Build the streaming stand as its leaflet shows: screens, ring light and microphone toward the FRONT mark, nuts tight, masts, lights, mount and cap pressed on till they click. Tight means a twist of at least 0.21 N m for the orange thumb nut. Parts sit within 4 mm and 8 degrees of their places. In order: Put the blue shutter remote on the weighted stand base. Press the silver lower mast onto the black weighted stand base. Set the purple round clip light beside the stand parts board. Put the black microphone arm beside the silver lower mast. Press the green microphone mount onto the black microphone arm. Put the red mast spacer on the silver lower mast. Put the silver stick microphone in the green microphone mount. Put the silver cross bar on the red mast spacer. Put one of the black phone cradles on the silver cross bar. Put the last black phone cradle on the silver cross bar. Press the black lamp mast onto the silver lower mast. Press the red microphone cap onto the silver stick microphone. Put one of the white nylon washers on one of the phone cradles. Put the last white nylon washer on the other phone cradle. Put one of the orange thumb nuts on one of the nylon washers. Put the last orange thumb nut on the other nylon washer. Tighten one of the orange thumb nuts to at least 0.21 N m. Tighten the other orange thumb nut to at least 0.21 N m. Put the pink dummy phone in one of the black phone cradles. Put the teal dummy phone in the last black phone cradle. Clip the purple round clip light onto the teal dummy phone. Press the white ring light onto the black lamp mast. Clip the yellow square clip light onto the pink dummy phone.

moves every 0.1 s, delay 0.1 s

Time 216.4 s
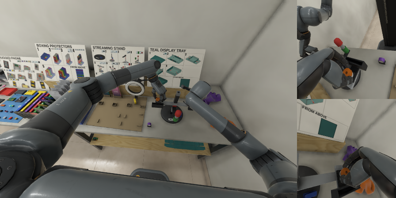C549 R578632356500600499568501573023t517526624i525564624m506567625r486542556e604599259 L517630363499600501423499564024t516474623i525435625m506432625r486457557e443567317 E506550

R500500499500455500500t499498500i500502500m500503500e530477476 L500500500501456500500t501502500i500497500m500498500
R501499498500452500500t499498500i500503500m500503500 L500500499500454499500t501503500i500497500m500497500e456492491
R502499498500455501500t498498499 L501501499500457499500i500497500
R501500499500457501500m500501500 L501501499500460500500t500501500
R501500500501458501500t500501500i500501500m500501500r500500501 L501501499500461499500r500501502e480512489
